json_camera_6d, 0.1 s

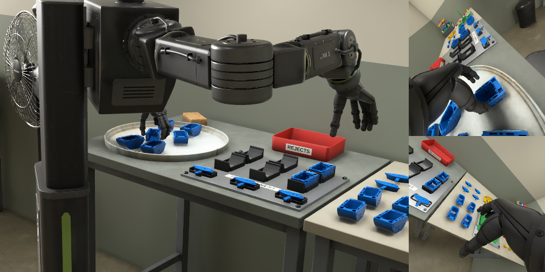R 299 -15 1212, -4 96 27, 73 -16 67, 81, tips 13 -10 103, 18 89 104, 3 90 105, -11 90 102, -24 88 86. L -157 -6 1787, -4 96 27, -90 -15 40, 58, tips 12 -4 105, 20 -75 105, 5 -75 105, -8 -33 55, -18 -33 50. Base. Camera 553, 4 -96 -27
{"right": {"position": [0.299, -0.015, 1.212], "rotation": [-0.686, -0.226, 0.691, 0.726, -0.160, 0.669], "gripper": 0.081, "thumb": [0.013, -0.010, 0.103], "index": [0.018, 0.089, 0.104], "middle": [0.003, 0.090, 0.105], "ring": [-0.011, 0.090, 0.102], "little": [-0.024, 0.088, 0.086]}, "left": {"position": [-0.157, -0.006, 1.787], "rotation": [-0.427, 0.230, -0.874, -0.903, -0.155, 0.401], "gripper": 0.058, "thumb": [0.012, -0.004, 0.105], "index": [0.020, -0.075, 0.105], "middle": [0.005, -0.075, 0.105], "ring": [-0.008, -0.033, 0.055], "little": [-0.018, -0.033, 0.050]}, "base": [0.000, 0.000, 0.000]}

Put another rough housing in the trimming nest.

{"right": {"position": [0.299, -0.015, 1.212], "rotation": [-0.686, -0.227, 0.691, 0.726, -0.160, 0.669], "gripper": 0.081, "thumb": [0.013, -0.010, 0.103], "index": [0.018, 0.089, 0.104], "middle": [0.003, 0.090, 0.105], "ring": [-0.011, 0.090, 0.102], "little": [-0.024, 0.088, 0.086]}, "left": {"position": [-0.159, 0.012, 1.791], "rotation": [-0.428, 0.230, -0.874, -0.903, -0.156, 0.401], "gripper": 0.055, "thumb": [0.012, -0.006, 0.105], "index": [0.020, -0.072, 0.105], "middle": [0.005, -0.072, 0.105], "ring": [-0.008, -0.033, 0.056], "little": [-0.018, -0.033, 0.049]}, "base": [0.000, 0.000, 0.000]}
